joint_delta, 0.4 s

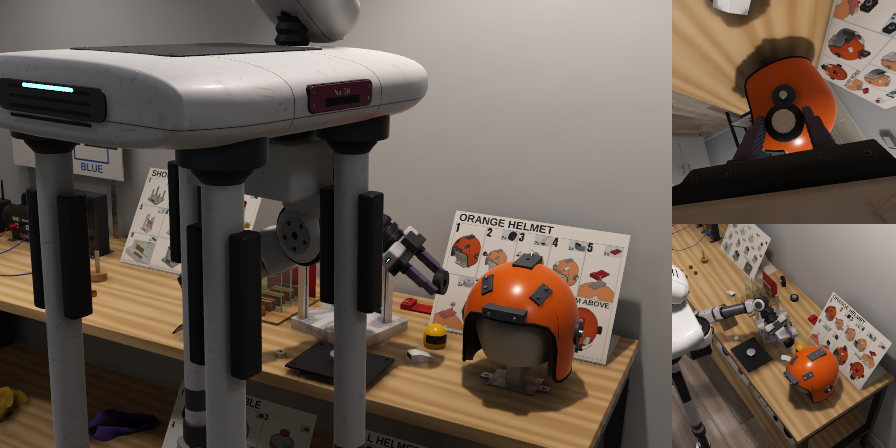R joints -86 60 84 125 81 69 -122, 655 -16 196, 25 -75 -62, 96 10 26, 51. Torso joints 676. Base. Camera -809 -756 752, 80 54 -26, 57 -82 2

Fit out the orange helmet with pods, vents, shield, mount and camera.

R502488523489520488514490
